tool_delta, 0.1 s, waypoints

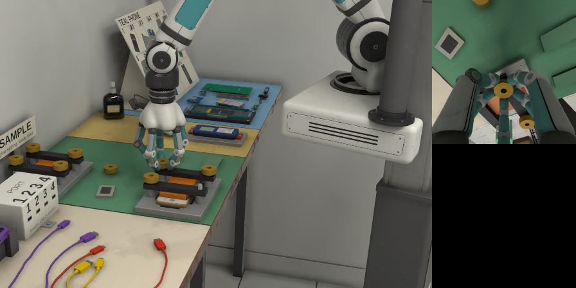R -109 586 1338, 0 100 0, 99 0 -11, 33, tips 0 -25 146, 22 -8 145, 14 19 145, -15 20 146, -24 -8 146. Base. Camera 654, 1 37 93, 100 -3 0

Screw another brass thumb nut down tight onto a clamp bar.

R500500500500500503497t500503500i499501501m502502501r502497500l504501501 B500500500
